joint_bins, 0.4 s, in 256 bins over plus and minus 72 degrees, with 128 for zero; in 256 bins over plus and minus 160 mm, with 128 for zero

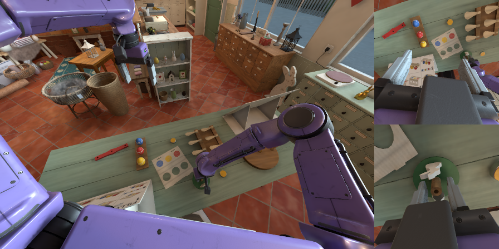R joints 103 6 40 114 -85 -47 96, 331 -44 816, 0 0 -100, 36 -93 0, 40. L joints 157 15 17 80 10 -99 44, 533 245 1262, 0 0 -100, 0 -100 0, 94. Torso joints 821. Base. Camera 125 10 1531, 62 8 -78, 13 -99 0

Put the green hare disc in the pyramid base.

128 128 128 128 128 128 128 0 128 128 128 128 128 128 128 255 128 128 128 128
